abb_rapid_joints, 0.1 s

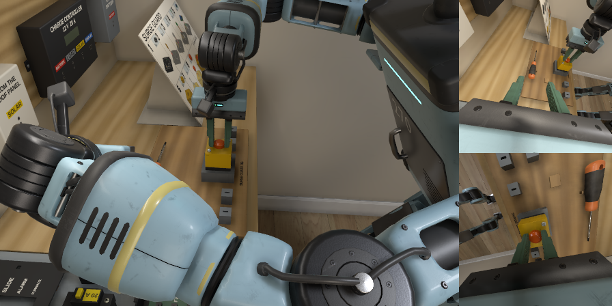R joints 124 25 -97 101 -86 85 -11, 486 -77 110, 0 0 -100, 100 -6 0, 24. L joints 111 30 -68 58 124 -81 113, 647 132 222, -4 -80 -60, -100 4 1, 46. Torso joints 386. Base. Camera 468 561 578, -1 -79 -62, -100 -1 2
T_ROB_R: MoveAbsJ [123.8,25.2,-96.5,101.3,-86.3,84.8,-10.8], vmax, fine, tool0;
T_ROB_R: g_MoveTo 23.8;
T_ROB_L: MoveAbsJ [111.2,30.5,-67.9,57.5,123.8,-80.6,113.1], vmax, fine, tool0;
T_ROB_L: g_MoveTo 46.3;
Set_torso [386.4];
Set_base [0.0,0.0,0.0];

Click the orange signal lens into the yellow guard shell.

T_ROB_R: MoveAbsJ [123.2,25.1,-96.8,101.1,-86.9,84.3,-10.9], vmax, fine, tool0;
T_ROB_R: g_MoveTo 0.0;
T_ROB_L: MoveAbsJ [111.3,30.3,-67.9,57.1,123.8,-80.7,112.9], vmax, fine, tool0;
Set_base [-0.1,-0.1,0.0];
